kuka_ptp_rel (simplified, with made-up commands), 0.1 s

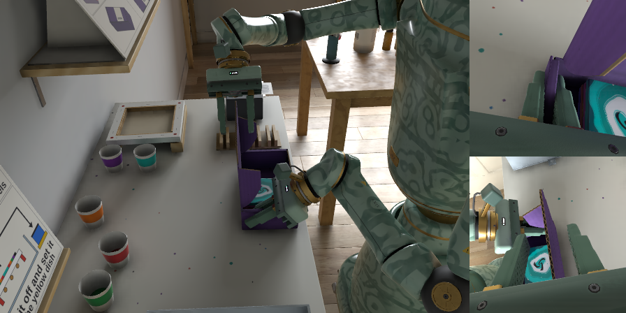R joints 83 17 -65 87 117 -80 -5, 524 75 1009, -3 72 -70, 100 2 -2, 45. L joints 35 39 -60 126 20 -95 98, 499 160 832, 81 0 -59, 1 -100 1, 9. Torso joints 271. Base. Camera 509 770 1456, 3 -80 -60, -100 0 -4

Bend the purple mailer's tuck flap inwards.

R: PTP_REL {A1 -0.14, A2 0.00, A3 -0.04, A4 -0.02, A5 -0.12, A6 0.10, A7 -0.12}
L: GRIP(7.2)
